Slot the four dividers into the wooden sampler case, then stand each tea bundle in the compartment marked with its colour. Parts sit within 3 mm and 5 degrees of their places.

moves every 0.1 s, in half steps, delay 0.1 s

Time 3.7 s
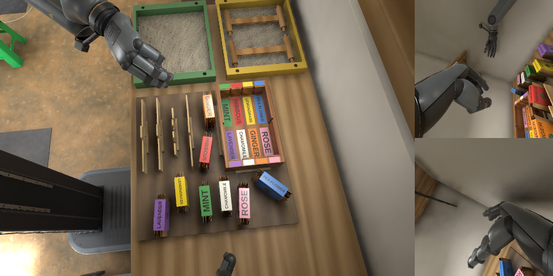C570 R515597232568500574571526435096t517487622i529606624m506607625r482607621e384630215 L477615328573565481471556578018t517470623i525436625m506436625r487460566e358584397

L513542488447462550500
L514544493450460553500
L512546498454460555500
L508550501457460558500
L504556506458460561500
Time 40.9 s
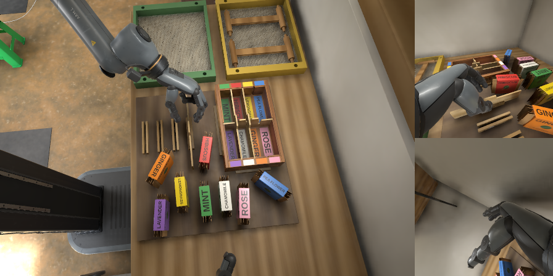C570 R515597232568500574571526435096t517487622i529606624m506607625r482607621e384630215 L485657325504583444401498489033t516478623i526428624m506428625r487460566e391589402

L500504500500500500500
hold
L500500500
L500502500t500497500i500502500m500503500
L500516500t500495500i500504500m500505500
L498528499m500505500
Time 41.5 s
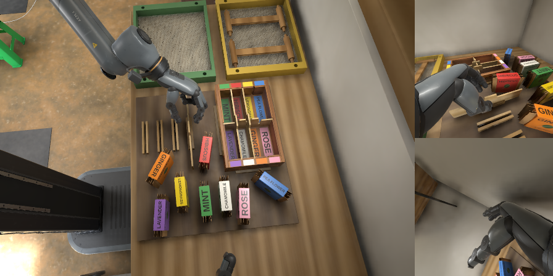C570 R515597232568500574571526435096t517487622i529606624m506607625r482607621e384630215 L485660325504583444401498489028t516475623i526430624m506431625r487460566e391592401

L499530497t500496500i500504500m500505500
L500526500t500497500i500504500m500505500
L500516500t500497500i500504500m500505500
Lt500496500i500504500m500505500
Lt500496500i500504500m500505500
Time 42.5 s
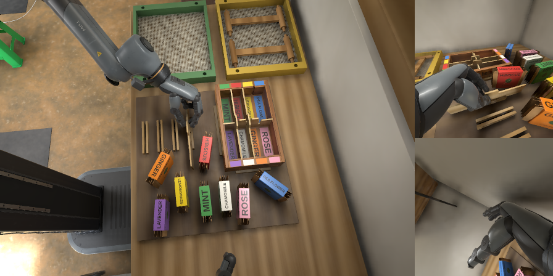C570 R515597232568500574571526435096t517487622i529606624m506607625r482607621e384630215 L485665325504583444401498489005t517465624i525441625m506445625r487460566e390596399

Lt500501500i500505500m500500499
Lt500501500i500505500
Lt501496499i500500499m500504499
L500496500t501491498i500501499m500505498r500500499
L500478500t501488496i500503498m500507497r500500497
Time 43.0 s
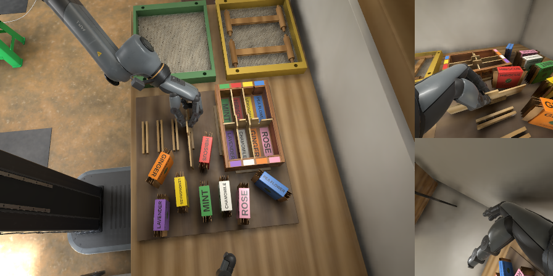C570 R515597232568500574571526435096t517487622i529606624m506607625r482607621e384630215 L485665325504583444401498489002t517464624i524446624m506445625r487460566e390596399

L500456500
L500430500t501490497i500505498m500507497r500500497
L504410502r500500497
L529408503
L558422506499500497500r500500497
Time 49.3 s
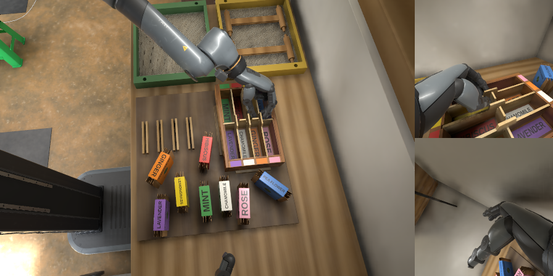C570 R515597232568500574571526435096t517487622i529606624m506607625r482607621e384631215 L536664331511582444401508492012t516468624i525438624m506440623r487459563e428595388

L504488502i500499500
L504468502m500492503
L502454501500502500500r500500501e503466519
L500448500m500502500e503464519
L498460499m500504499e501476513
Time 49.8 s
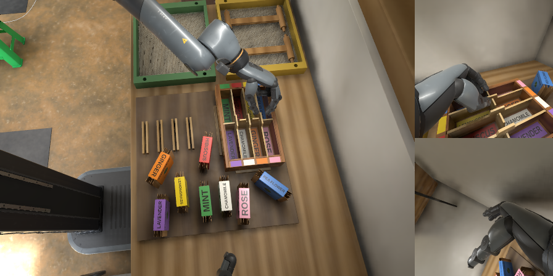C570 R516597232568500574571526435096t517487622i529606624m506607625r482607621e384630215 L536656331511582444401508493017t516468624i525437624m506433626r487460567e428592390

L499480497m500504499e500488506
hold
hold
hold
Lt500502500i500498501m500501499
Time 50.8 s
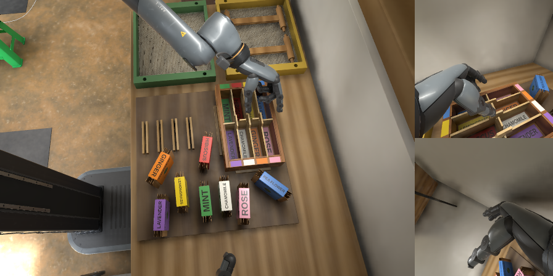C570 R515597232568500574571526435096t517487622i529606624m506607625r482607621e384630215 L536653331511582444401508493050t517497625i528406627m506456593r487460567e428588392

Lm500500488
hold
Li500499500m500500498
hold
hold
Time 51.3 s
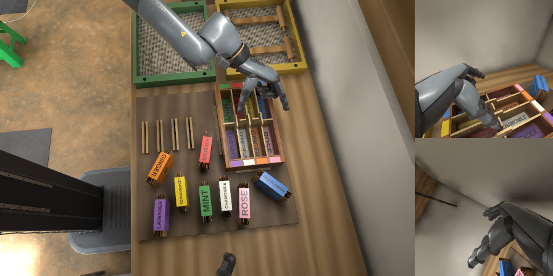C570 R515597232568500574571526435096t517487622i529606624m506607625r482607621e384630215 L536653331511582444401508493070t517512622i529394624m506457575r487460567e428588392

hold
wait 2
L498492478500494500500t500488502i500505501
L498486452502488501500t500482502i499511501
L498488430503470499500t500483501i499511501
L498490419503452497500t500488500i499512500
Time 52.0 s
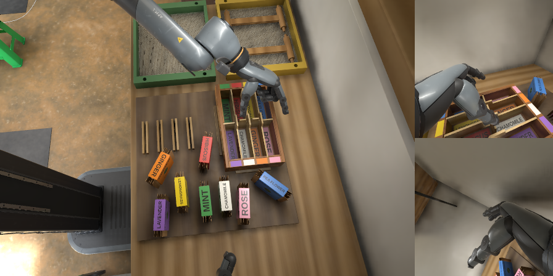C570 R516597232568500574571526435096t517487622i529606624m506607625r482607621e384630215 L536651326512582445401507489058t517503623i528401625m506457575r487460567e427594389

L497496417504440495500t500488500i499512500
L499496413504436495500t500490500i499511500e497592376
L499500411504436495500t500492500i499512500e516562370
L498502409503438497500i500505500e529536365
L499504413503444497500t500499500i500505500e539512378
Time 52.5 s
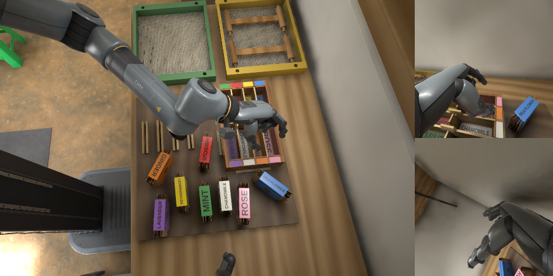C570 R515597232568500574571526435096t517487622i529606624m506607625r482607621e384631215 L536651304540584462421511440030t517485624i527419625m506457575r487460567e424620360

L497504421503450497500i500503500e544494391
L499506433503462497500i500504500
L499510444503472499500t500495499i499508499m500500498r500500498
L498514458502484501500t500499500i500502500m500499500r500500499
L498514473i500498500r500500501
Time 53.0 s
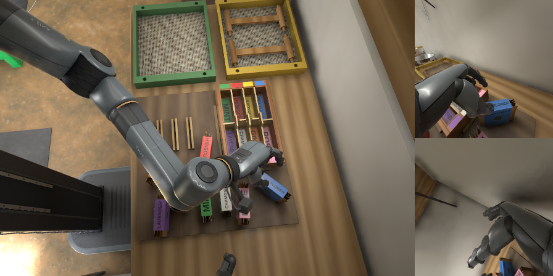C570 R516597232568500573571526434096t517487622i529606624m506607625r482607621e384630215 L536652284554583485453515413024t517483623i526427625m506456575r487460567e433619332

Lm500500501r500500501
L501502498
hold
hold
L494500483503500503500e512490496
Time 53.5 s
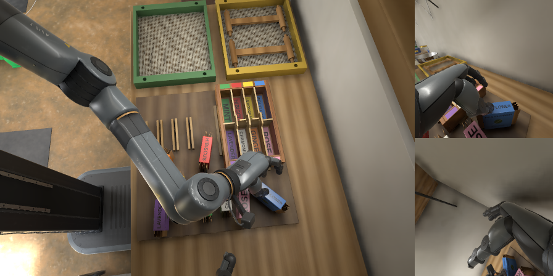C570 R515597232568500574571526435096t517487622i529606624m506607625r482607621e384630215 L536654281554583487454516412025t517482624i526425625m506456575r487460567e434618328

L489498468505502509500e522482487
L490498466505502509500e519482484
L492498473503500508500e514486486
Le507492492
L499500497
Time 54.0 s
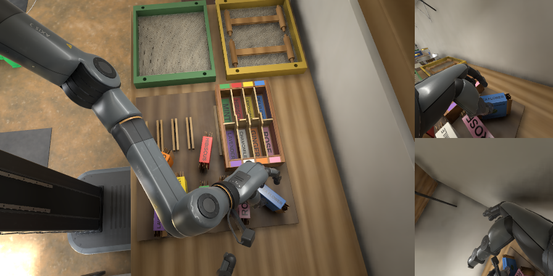C570 R515597232568500574571526435096t517487622i529606624m506607625r482607621e384631215 L534654275549587490453516413025t517482624i526425625m506456575r487460567e438615325

L500500500
hold
hold
hold
L501516498t500494500i500505500e505496504
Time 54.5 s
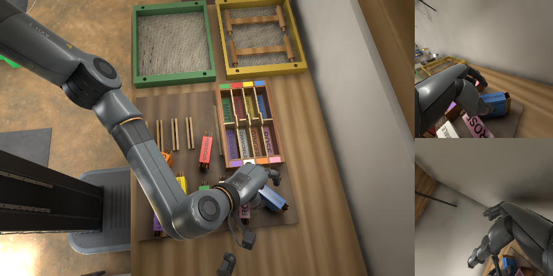C570 R515597232568500574571526435096t517487622i529606624m506607625r482607621e384630215 L534654274548587490453516413025t517482624i526425625m506456575r487460567e439614324

L502530496t500488500i499511500e511490505
L503532499500502500500i499512500e509492504
L502526501t500496499i500504499m500500499r500500499e505496504
L497518501t500495498i499505498m500500497r500500497e501498503
Lt500494498i499506498
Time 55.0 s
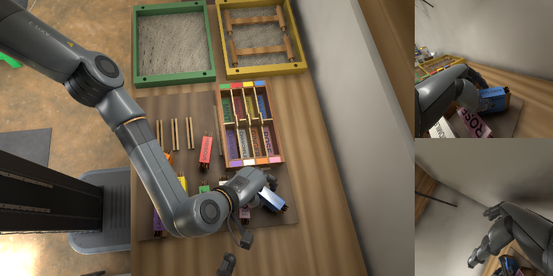C570 R515597232568500574571526435096t517487622i529606624m506607625r482607621e384630215 L534660274549587489452516414012t517473623i525433625m506456574r487460566e441613325

Lt500495499i499505499m500500497r500500497
Lt500497500i500503500m500500497r500500497
Li500504499m500500497r500500497
L501498503t501496500i500506499m500500497r500500497
L501480503t501495499m500500497e508496512
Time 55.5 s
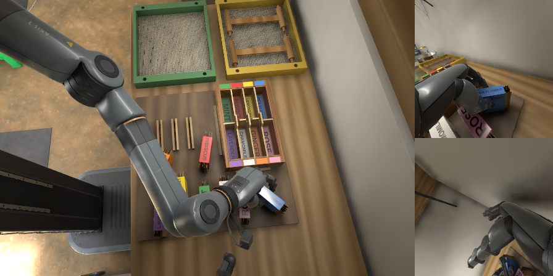C570 R515597232568500574571526435096t517487622i529606624m506607625r482607621e384630215 L534660274549587489452516414011t517472623i525434625m506456569r487459561e441612325

L501456509i500505499m500500497r500499498e512494524
L503434529498506499500t501496499i500503499e509498551
L505424558496512500500
L507436589494524500500m500500501
L509456610494536500500t501495499i500505499
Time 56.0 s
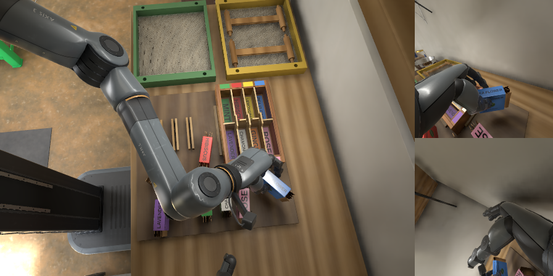C570 R516597232568500574571526435096t517487622i529606624m506607625r482607621e384630215 L535645283547586483446514417011t517473623i525434625m506456566r487459559e442612336

L509476620492542499500t501494499i500506499m500499499
L509488620492542499500t501493498i500507498m500499498r500499499
L511496621492542499500t501492498i499508498r500499498
L511500617491542501500t501491498m500500498
L510502614491540501500e460440598
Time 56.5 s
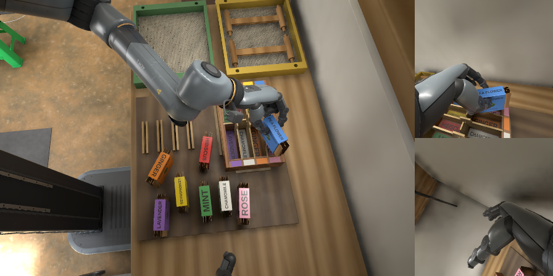C570 R515597232568500574571526435096t517487622i529606624m506607625r482607621e384630215 L538641315536584460418508443011t516472623i525435625m506455565r487458558e429610372

L510504608494536500500t502490498i499509498e473430582
L511504595494530500500
L509506579496520500500
L506510559498510499500
L504510543498504499500
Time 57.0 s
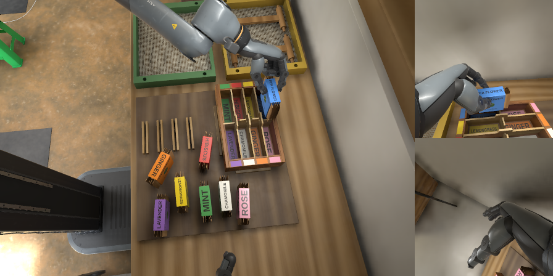C570 R515597232568500574571526435096t517487622i529606624m506607625r482607621e384630215 L540642341523582447406506467010t516472623i525435625m506455564r486458557e422593392

L501512524t502492498i499508497
L500512506t502495499i499505498
Lt502496499i499504499m500500501r500500501
Lm500500502r500501502
L500500500m500501503
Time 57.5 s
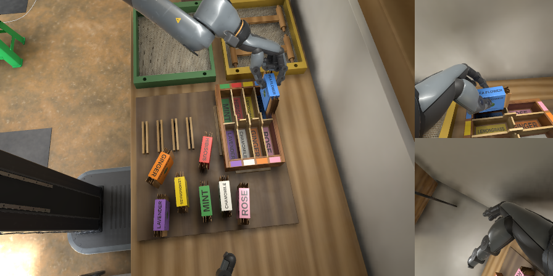C570 R515597232568500574571526435096t517487622i529606624m506607625r482607621e384630215 L540645345523581446405506468011t517472623i525434625m506455564r487458557e422591394

hold
L500502500
L496504500499502502500
L491506501497502503500
L494508500
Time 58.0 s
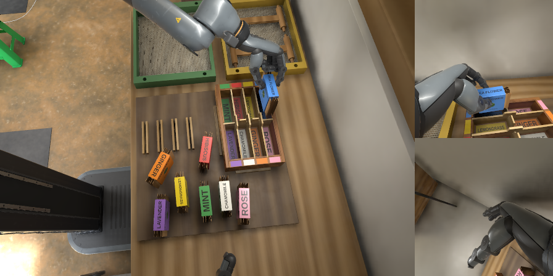C570 R515597232568500574571526435096t517487622i529606624m506607625r482607621e384630215 L539645345522581446405504469010t517472623i525434625m506456567r487459559e422591394

L497514501
L499518502
L499522502502500501500
L500534494513500501500
L503544486519500501500
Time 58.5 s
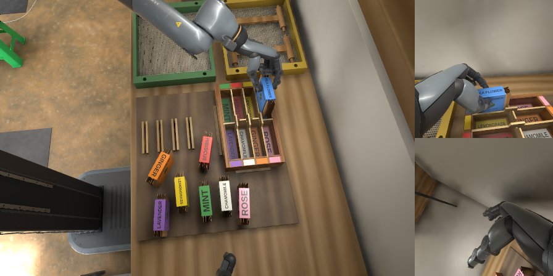C570 R515597232568500574571526435096t517487622i529606624m506607625r482607621e384630215 L539652345521583448405505469010t517472623i525434625m506456567r487459559e422594392

L503540488514500502500
L500528496
L498514499
hold
hold
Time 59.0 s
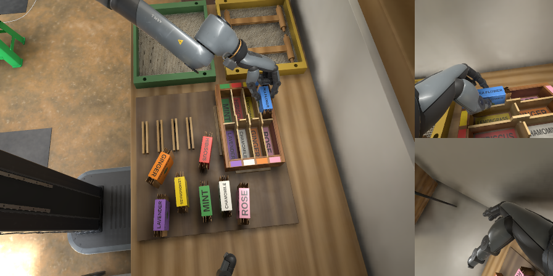C570 R516597232568500574571526435096t517487622i529606623m506607625r482607621e384630215 L539659343520586454405506470010t517472623i525434625m506456567r487459559e423598389

L500500500
Lt501497499i499503499r500500501
L500502500t501499500i500501500
L499504502t500501500i500499500r500500499
Lt500501500i500499500r500500499
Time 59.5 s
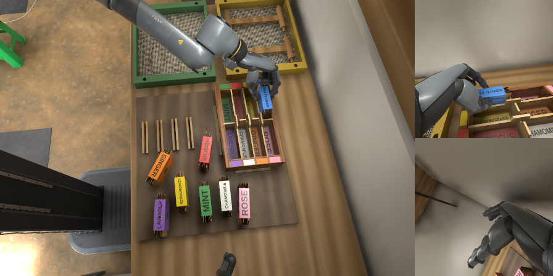C570 R516597232568500574571526435096t517487622i529606624m506607625r482607621e384630215 L539659344520586454405506469011t517473623i525434625m506456567r487459560e423599389

Lt500502500i500498500
Lt500502500i500497500
L501496498t500506500i501494500m500500501r500500501
L496480494t500507500i501493500m500500504r500501504
L486466486t500506500m500500506r500501506e494484515
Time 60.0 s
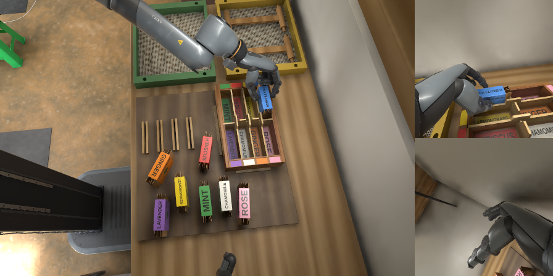C570 R516597232568500574571526435096t517487622i529606624m506607625r482607621e384630215 L539658343520586454405506469018t517477623i526429625m506456567r487459559e423599389

L460472460498500499500m500500506r500501505
L436484433497502497500r500500504
L421494418497502497500m500500502
L417498412497500497500
L418500410496500494500r500500501e450546480
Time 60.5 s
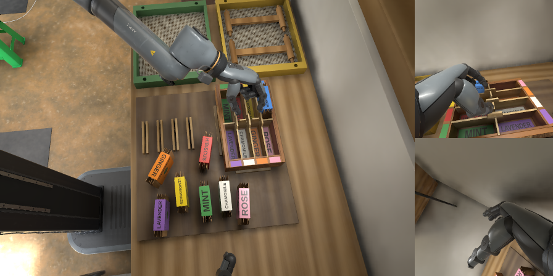C570 R515597232568500574571526435096t517487622i529606623m506607625r482607621e384630215 L524653328522585452405507470025t517482623i526425625m506456574r487460566e414602390

L418500410496500494500
L419502413495502496500
L417502412495502496500
L417502412495500496500e453540461
L422500416498500495500
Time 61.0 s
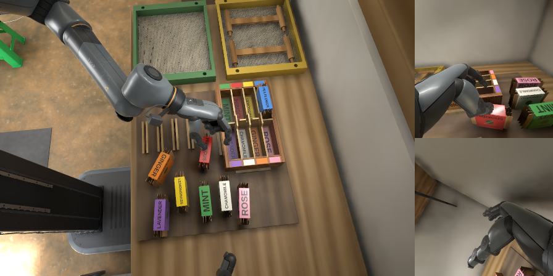C570 R516597232568500574571526435096t517487622i529606624m506607625r482607621e384631215 L501654303526582449405511470025t517482623i526425625m506456574r487460567e400615382

L429500424498502495500
L437502431
L449502445498500499500e473518470
L460500456498500499500e481512477
L470500468e487510484
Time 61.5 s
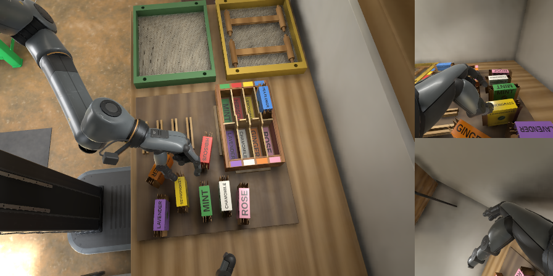C570 R515597232568500574571526435096t517487622i529606624m506607625r482607621e384630215 L484654284528581448406514470025t517482623i526425625m506456574r487460567e389623371

L479502478
L489502489
hold
hold
L502516501t500495500i499506500
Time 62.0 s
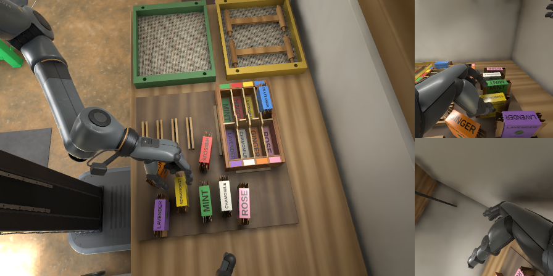C570 R515597232568500574571526435096t517487622i529606624m506607625r482607621e384631215 L480654280528580448406513470025t517482623i526425625m506456574r487460567e387625368

L504530502t500489500i499511500
L502532501t500492500i499509500
L500526500i499504499r500500499
L500516500t500501500i500501500r500501500
Li500502500
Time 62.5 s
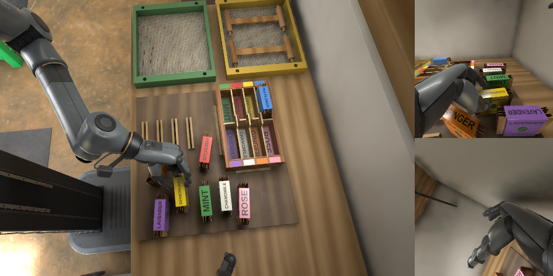C570 R515597232568500574571526435096t517487622i529606624m506607625r482607621e384630215 L480661280528580448406514470012t517474623i525433625m506456574r487460566e386625367

Lt500497499i499506499m500500499r500500499
Lt501492498i499510497m500500497r500500497
Lt501490498i499510497
L500496500m500500497r500500497
L500474500t501490498m500500497r500500497e509496506
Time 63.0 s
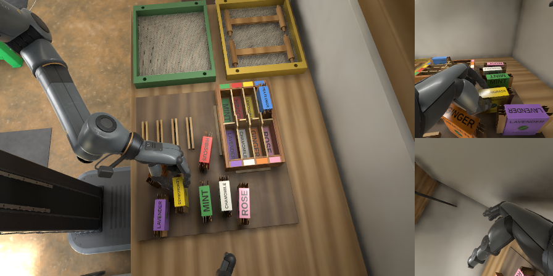C570 R515597232568500574571526435096t517487622i529606624m506607625r482607621e384631215 L480661280528580448406513470011t516474623i525436624m506456572r487460564e386626367

L502448501m500500497r500500497e513494510
L501420503t502490498m500500497r500500497e520496510
L508400512e527494513
L532422543m500500497r500499497e530482532
L560458576499500502500e531468551
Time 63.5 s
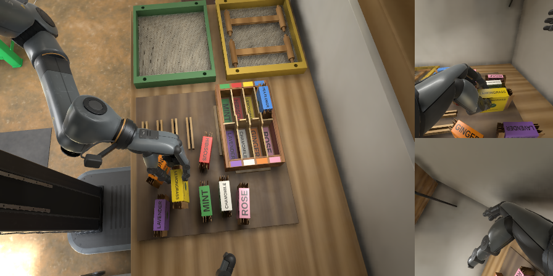C570 R515597232568500574571526435096t517487622i529606624m506607625r482607621e384631215 L482642282528580447405513470010t516473623i525436624m506456567r487460560e390624370

L574484595498500504500m500500497e527458561
L578494601m500499498r500499499
L578500601499500502500
L577500598499500502500
L577498598499500502500t503491498m500499499r500499499
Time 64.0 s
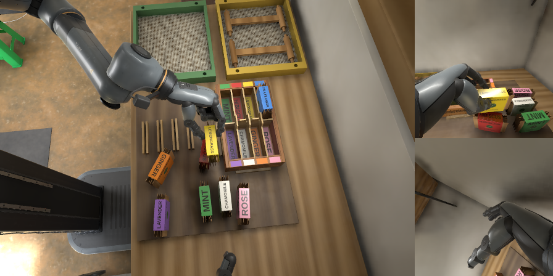C570 R516597232568500574571526435096t517487622i529606624m506607625r482607621e384630215 L502639309526580446405510470011t516473623i525436624m506455564r487458557e397613385

L578500601499500502500e534442544
L575502597499500502500
L571500591499500502500
L562500581499500502500
L551500566
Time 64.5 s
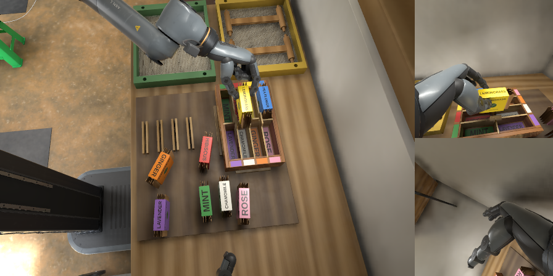C570 R516597232568500574571526435096t517487622i529606624m506607625r482607621e384630215 L523638336524580445405508471011t516473623i525436624m506455563r486458556e406598395

L535508547
L522518531
L510518513
L503512503
L498506499
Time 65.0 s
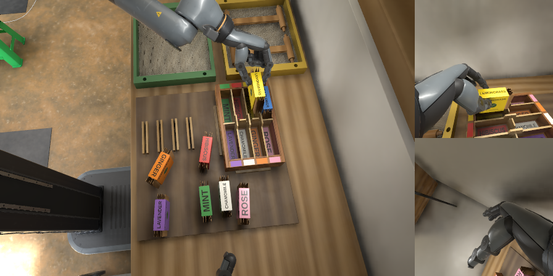C570 R516597232568500574571526435096t517487622i529606624m506607625r482607621e384630215 L530641345524580445405508471011t516473623i525436624m506455563r486458556e412594397

hold
hold
L500500500
L500502500499500502500
L500504500498500506500
L501508503499500508500
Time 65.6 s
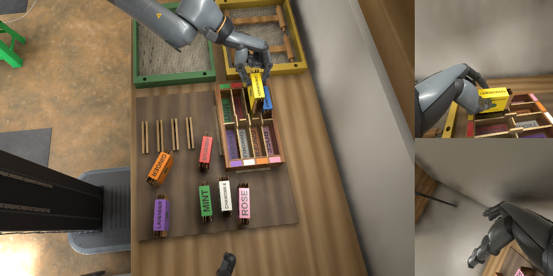C570 R515597232568500574571526435096t517487622i529606623m506607625r482607621e384630215 L530642345523580445405507470011t516473623i525436624m506455563r486458556e412594396

L502512501500500506500
L502516496
L500522496
L500526496
L496536498500500496500
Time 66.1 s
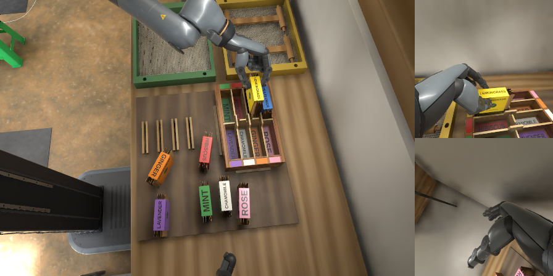C570 R516597232568500574571526435096t517487622i529606624m506607625r482607621e384630215 L530646345520581444405503470011t516473623i525436624m506455563r486458556e413594396

L494544500500500494500
L496538500500500494500
L497526501
L497514501
hold
